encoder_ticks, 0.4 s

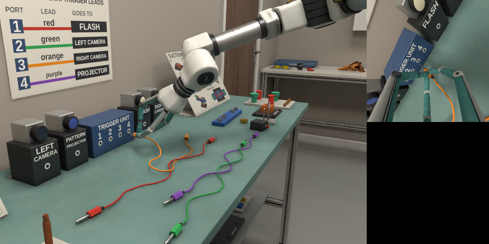R joints 84 29 -106 79 -131 37 57, 751 -40 58, 66 22 -71, -68 -23 -70, 2, tips 0 -3 194, 10 2 198, -10 2 198. Torso joints 438. Base. Camera -27 539 371, 68 -67 -28, -70 -71 0
3003,2380,841,2951,555,2472,2698,2,0,-3,194,10,2,198,-10,2,198,438,0,0,2048

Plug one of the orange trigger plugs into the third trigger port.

2994,2361,844,2916,555,2471,2703,15,0,7,191,-14,-9,186,15,-9,186,438,0,0,2048
